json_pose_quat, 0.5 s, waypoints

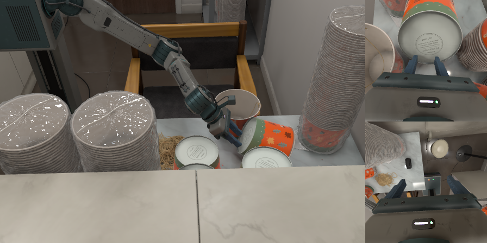R 713 58 523, 0 0 -100, 0 -100 0, 110. L 524 838 111, 12 66 -74, 98 -18 0, 44. Camera 1377 656 1028, -72 -1 -70, 1 100 -2
{"right": {"position": [0.713, 0.058, 0.523], "rotation": [0.001, 1.000, 0.000, -0.001], "gripper": 0.110}, "left": {"position": [0.524, 0.838, 0.111], "rotation": [0.232, -0.716, -0.598, -0.276], "gripper": 0.044}}

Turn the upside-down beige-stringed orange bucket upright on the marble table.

{"right": {"position": [0.713, 0.059, 0.522]}, "left": {"position": [0.526, 0.849, 0.058], "rotation": [0.237, -0.713, -0.597, -0.281]}}
